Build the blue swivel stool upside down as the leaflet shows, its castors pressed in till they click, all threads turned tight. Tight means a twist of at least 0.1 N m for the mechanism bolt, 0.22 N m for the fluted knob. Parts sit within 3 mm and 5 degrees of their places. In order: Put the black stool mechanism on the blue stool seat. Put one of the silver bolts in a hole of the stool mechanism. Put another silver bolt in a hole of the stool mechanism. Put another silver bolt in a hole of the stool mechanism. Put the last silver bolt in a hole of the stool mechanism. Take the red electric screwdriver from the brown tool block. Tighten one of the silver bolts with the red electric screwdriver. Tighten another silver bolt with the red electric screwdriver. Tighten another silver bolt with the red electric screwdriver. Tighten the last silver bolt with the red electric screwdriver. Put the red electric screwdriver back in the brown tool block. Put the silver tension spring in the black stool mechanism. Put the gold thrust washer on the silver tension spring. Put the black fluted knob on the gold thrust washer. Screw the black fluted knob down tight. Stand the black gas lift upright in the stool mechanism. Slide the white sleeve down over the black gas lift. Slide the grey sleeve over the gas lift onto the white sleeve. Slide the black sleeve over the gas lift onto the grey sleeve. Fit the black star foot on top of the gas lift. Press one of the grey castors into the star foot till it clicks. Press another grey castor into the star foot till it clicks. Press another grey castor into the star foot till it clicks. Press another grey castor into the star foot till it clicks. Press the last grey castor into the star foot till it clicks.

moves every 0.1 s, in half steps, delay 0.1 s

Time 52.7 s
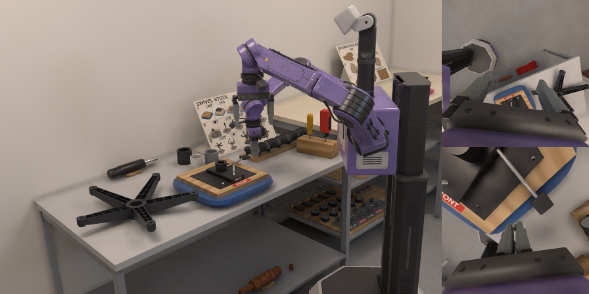C520 R525691758501600500486500599009e582611815 L520613627500600500400500494094e587592590

R458534398
R471532425
R484522459
R492512482
hold
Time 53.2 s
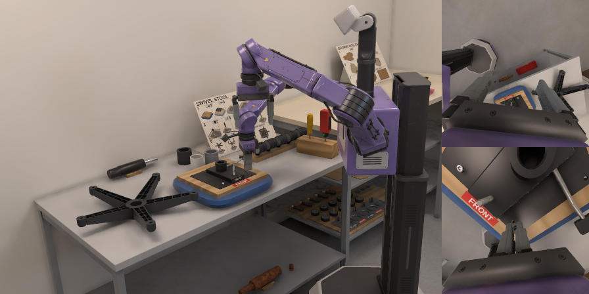C520 R518697738500600500481500598009e568615800 L520613627500600500400500494094e587592590

hold
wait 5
R501502502
R503504501
R503508501
R503512501
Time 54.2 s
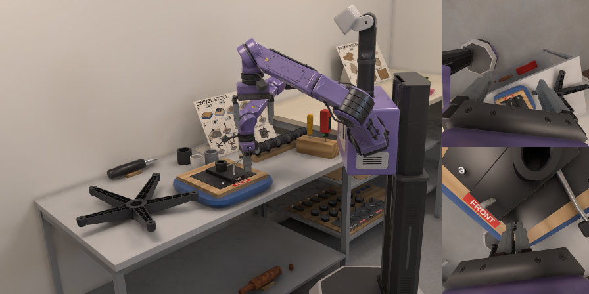C520 R517698738500600500482500598009e568615799 L520613627500600500400500494094e587592590

R501514502
R500516500
R500516500
R500516500
hold
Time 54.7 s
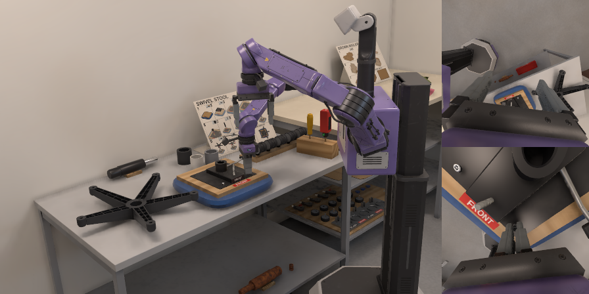C520 R518700738500600500481500598009e567616799 L520613627500600500400500494094e587592590

hold
R500502500
hold
hold
R500502500500500500517
hold
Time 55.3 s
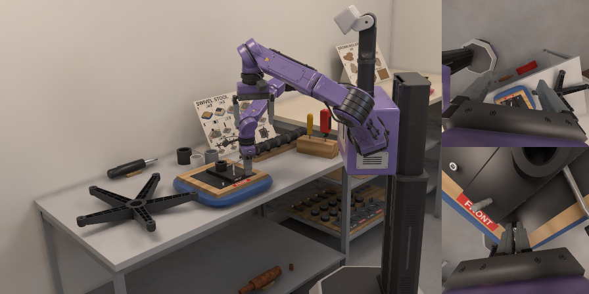C520 R518702738500600499482500598009e567617799 L520613627500600500400500494094e587592590

hold
hold
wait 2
R502482504
R503464512
R513452538
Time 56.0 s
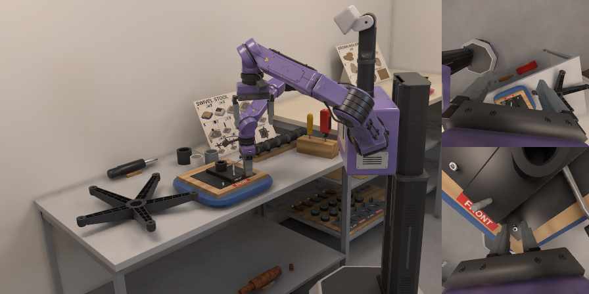C520 R518702738500600500482500598026e567617799 L520613627500600500400500494094e587592590

R524452568499502498500
R536458600501506497500
R543464619502510499500
R548470630502514499500
R548474632500516500500
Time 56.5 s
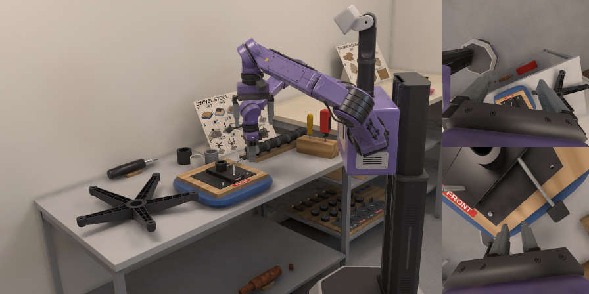C520 R524692756500600500485500599026e578612811 L520613628500600500400500494094e587592590

R549476634499516498500
R549480634501516497500
R550484635502518499500
R550486635502518499500
R550488635502518499500
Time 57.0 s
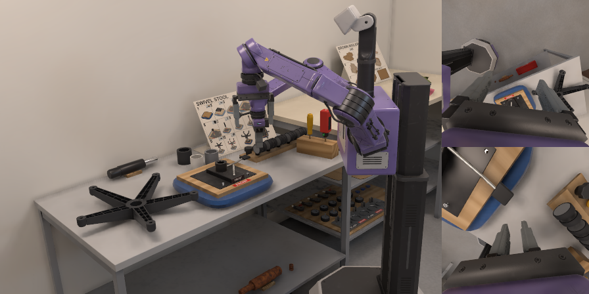C520 R534687784500600499498501600026e600614828 L520613627500600500400500494094e587592590

R550492635501516497500
R550496635503518497500
R550498635503518497500
R550502635502518499500
R550506635502518499500
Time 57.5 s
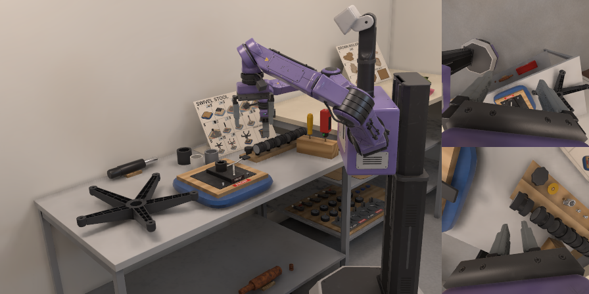C520 R544685812500600499510501599026e623628836 L520613627500600500400500494094e587592590

R550512635502518499500
R550514635503518497500
R550520635503518497500
R550528635503518497500
R549540634502516499500
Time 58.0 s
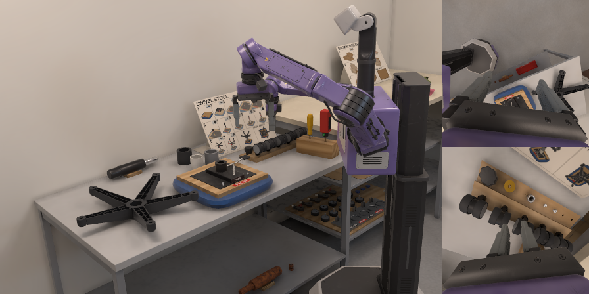C520 R554688840500600499523501597026e636646836 L520613627500600500400500494094e587592590

R549550627502516499500
R544570616502514499500
R538584599504512498500
R527586569
R516576541
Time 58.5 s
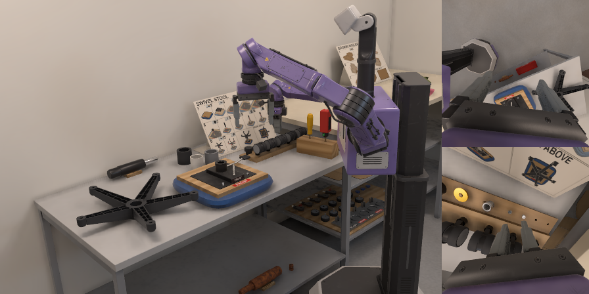C520 R562699863500600499532501595026e641652834 L520613628500600500400500494094e587592590

R506550519
hold
hold
hold
hold
hold
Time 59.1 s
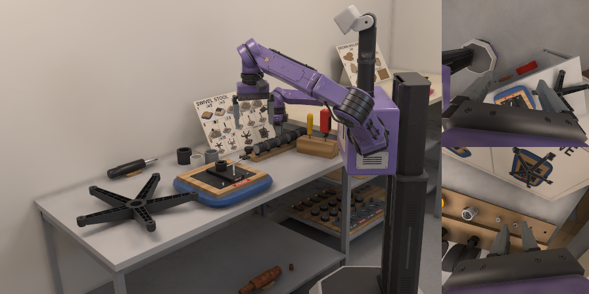C520 R564709868500600501533499594026e641654833 L520613627500600500400500494094e587592590

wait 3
R502510499498500501500
R502520499
R502526499
R502526499
R502520499
hold
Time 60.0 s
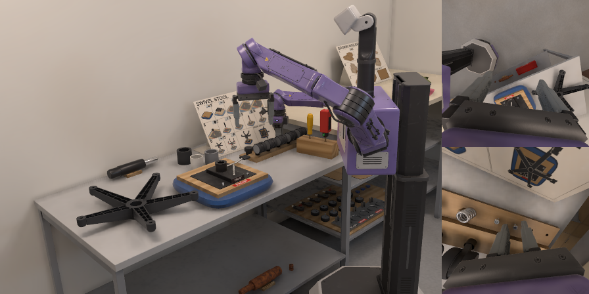C520 R565712868500600500533500594026e641655833 L520613628500600500400500494094e587592590

hold
hold
R500500500500500500474
hold
hold
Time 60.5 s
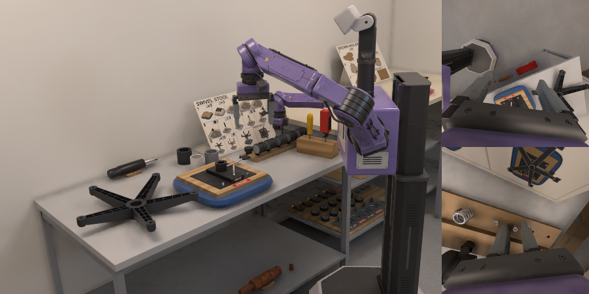C520 R565714868500600500533500594026e641656833 L520613627500600500400500494094e587592590

hold
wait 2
R500480500
R498458496
R490426487
R481404471
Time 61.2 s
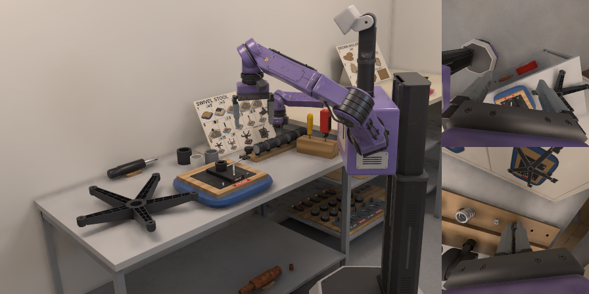C520 R565713868500600500534500594009e641655833 L520613628500600500400500494094e587592590

R464400450
R448410429
R436428412
R430444402
R425458398
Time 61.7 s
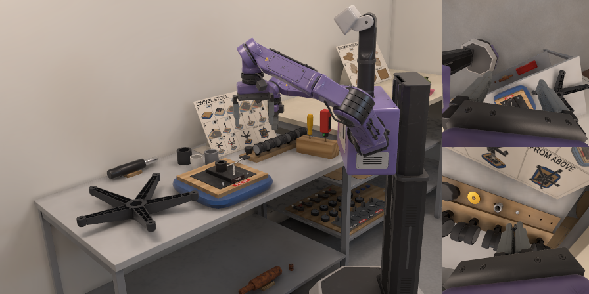C520 R557693857500600500533500594009e637647835 L520613627500600500400500494094e587592590

R424470394
R423478392
R422486390
R420492391
R419498389
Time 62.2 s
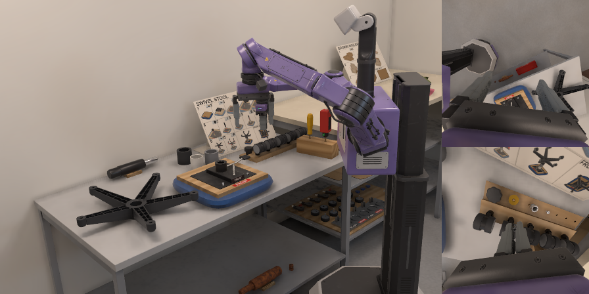C520 R541686835501600501533499594009e624629836 L520613628500600500400500494094e587592590

R419502387
R419506387
R419510387
R419512389
R419516389
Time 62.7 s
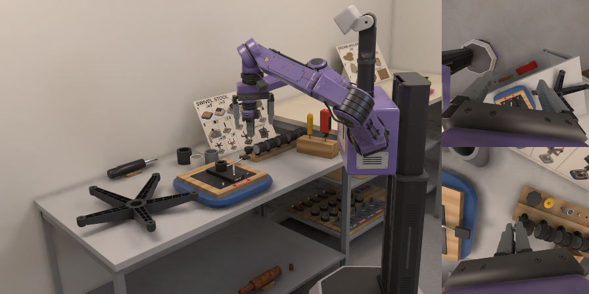C520 R526686814501600501533499594009e604615829 L520613627500600500400500494094e587592590

R419518389
R420522391
R420524391
R422530395
R425534398
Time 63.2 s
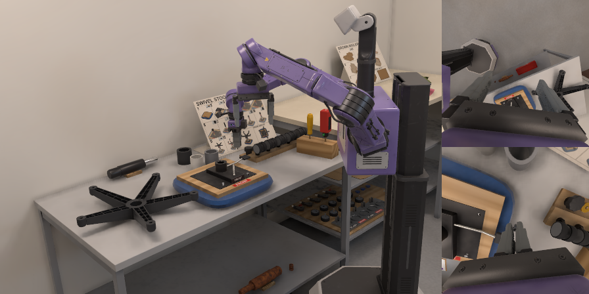C520 R509690791501600500533499594009e583613816 L520613627500600500400500494094e587592590

R439538418
R456536441
R473526468
hold
R495504498498500501500
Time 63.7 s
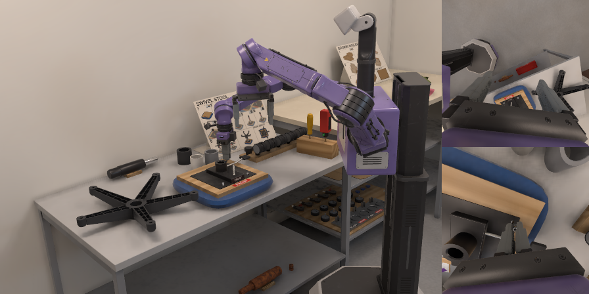C520 R496697772501600500533500594009e570618803 L520613627500600500400500494094e587592590

R500500500
hold
hold
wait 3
R500502500501500502500
R500504500
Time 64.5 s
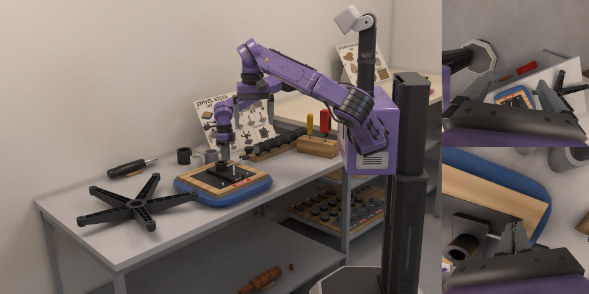C520 R495698772500600499533501594009e569618803 L520613627500600500400500494094e587592590

R500508500
R500512500
R500514500
R500516500
R500516500
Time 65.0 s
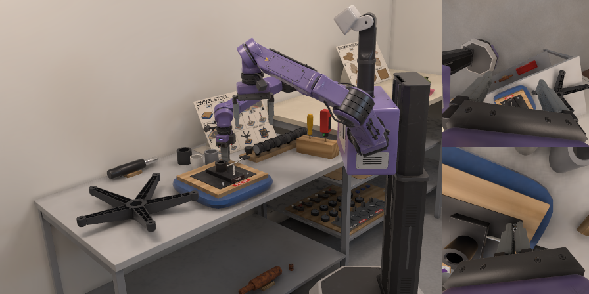C520 R495700771500600500533501594009e569619803 L520613627500600500400500494094e587592590

R500516500
R500518500
hold
hold
hold
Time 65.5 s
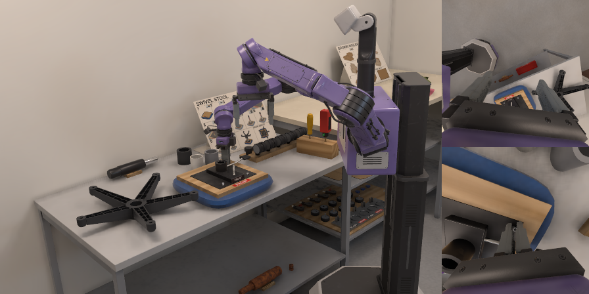C520 R495702772500600500533500594009e568620803 L520613627500600500400500494094e587592590

R498502501500498500517
hold
hold
hold
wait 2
R500478500
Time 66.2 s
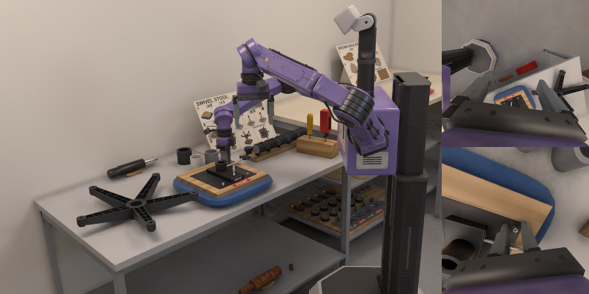C520 R495702772500600500532500595026e568620802 L520613627500600500400500494094e587592590

R503454503500502500500
R517426523501504502500
R534414546500508500500
R552420576500516500500
R566436593500522500500
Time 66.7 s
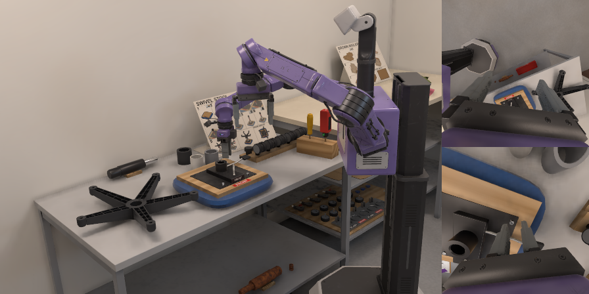C520 R497692775500600500534500594026e572615806 L520613627500600500400500494094e587592590

R574456607500528500500
R579470612499530498500
R580482615499530498500
R582492614499530498500
R581500617501530497500
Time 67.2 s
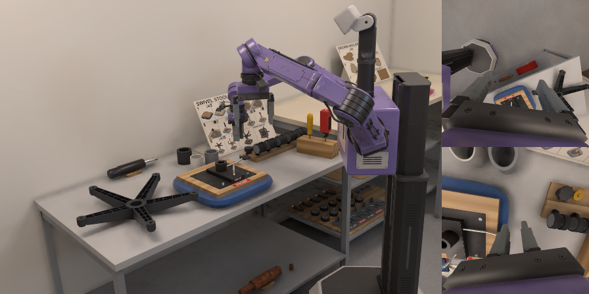C520 R512682796499600500551501586026e591611822 L520613627500600500400500494094e587592590

R581506617501530497500
R581512617501530497500
R581518617502530499500
R580524615502532499500
R580528615502532499500
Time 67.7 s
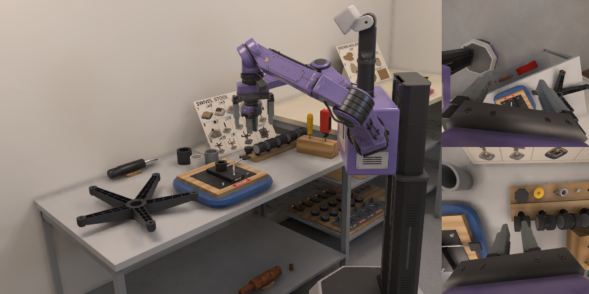C520 R529683821499600500569501573026e612618833 L520613627500600500400500494094e587592590

R579536612499532498500
R579542612499530498500
R577552608501530497500
R574562605501530497500
R568576597501526497500
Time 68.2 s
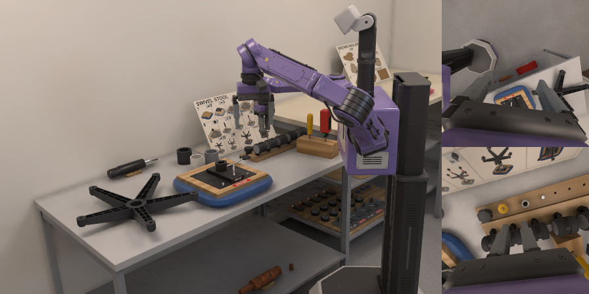C520 R546691844499600499583502555026e630637837 L520613627500600500400500494094e587592590

R561586587501522497500
R546584563
R529574540502508499500
R515548518e505510498
R505524506e500502500
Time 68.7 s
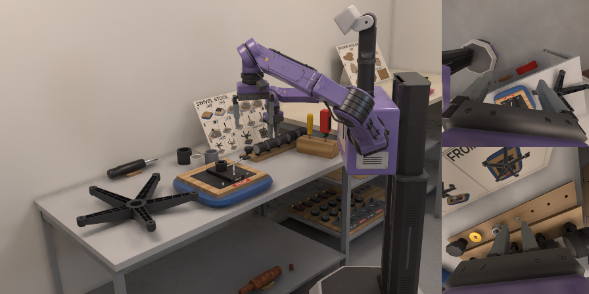C520 R556705860500600499590501543026e637650835 L520613628500600500400500494094e587592590

Re503494501
hold
hold
hold
R500500500
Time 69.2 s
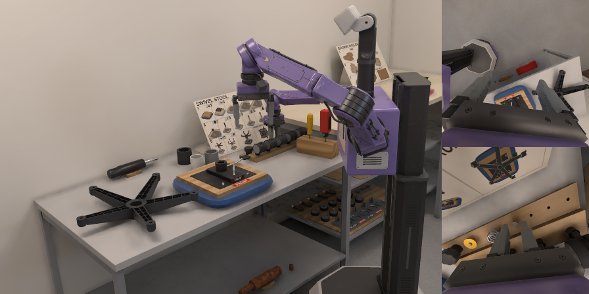C520 R557710861499600500591501542026e637650835 L520613627500600500400500494094e587592590

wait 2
R499506503502500499500
R497512503502498499500
R497520503
R498522501
R500520500
hold
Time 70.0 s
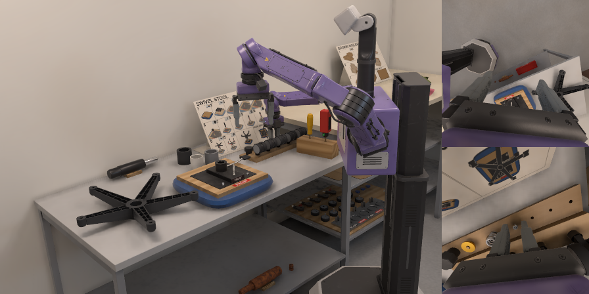C520 R557713862500600500590500543026e636649835 L520613627500600500400500494094e587592590

hold
hold
R500500500500500500474
hold
hold
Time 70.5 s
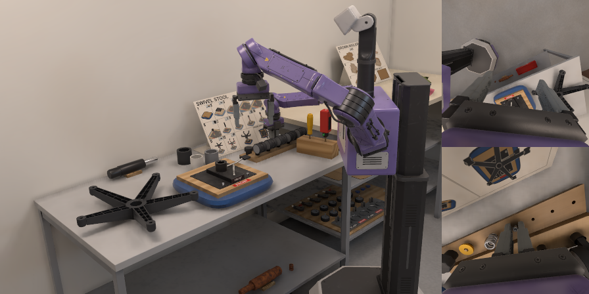C520 R557714862500600500590500543009e636649835 L520613627500600500400500494094e587592590

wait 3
R500482500
R499460498
R496428491
R491404480
R482392460
